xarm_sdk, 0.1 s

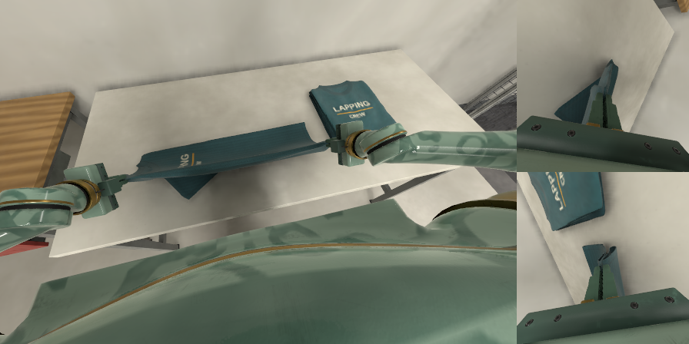R 381 -312 139, 62 -1 -79, -79 0 -62, 3. L 386 313 154, 62 0 -79, 79 -1 62, 3. Base. Camera 113 -14 591, 43 -10 -90, -22 -97 0
right.set_servo_cartesian([381.2, -312.0, 139.3, -141.7, -0.2, -90.4])
right.set_gripper_position(26)
left.set_servo_cartesian([385.7, 313.3, 154.3, 141.8, -0.6, 89.7])
left.set_gripper_position(27)
base.move(0.0, 0.0, 0.0)

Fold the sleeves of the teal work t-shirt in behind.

right.set_servo_cartesian([381.3, -312.1, 139.0, -141.8, -0.2, -90.4])
right.set_gripper_position(11)
left.set_servo_cartesian([385.9, 313.4, 153.4, 141.7, -0.6, 89.7])
left.set_gripper_position(15)
base.move(-0.1, 0.0, 0.0)
